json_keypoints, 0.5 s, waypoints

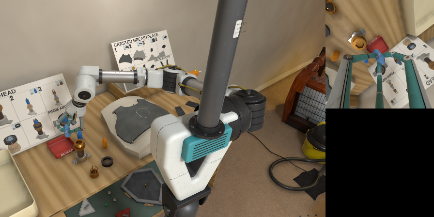R 596 234 969, 36 27 -89, 72 53 45, 21, tips 0 -18 199, 14 8 199, -14 7 199. Camera -388 365 1800, 67 -44 -60, -50 -86 7
{"arm": {"points": [552.2, 202.2, 1075.8, 580.9, 223.7, 959.5, 610.3, 245.1, 977.8], "thumb": [0.0, -17.7, 198.5], "index": [14.5, 7.6, 199.1], "middle": [-14.3, 7.4, 199.2]}}

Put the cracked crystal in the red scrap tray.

{"arm": {"points": [618.6, 258.1, 998.6, 649.6, 275.6, 883.3, 670.1, 287.9, 893.6], "thumb": [0.0, -8.8, 196.0], "index": [-0.3, 0.8, 194.0], "middle": [0.3, 0.7, 194.1]}}
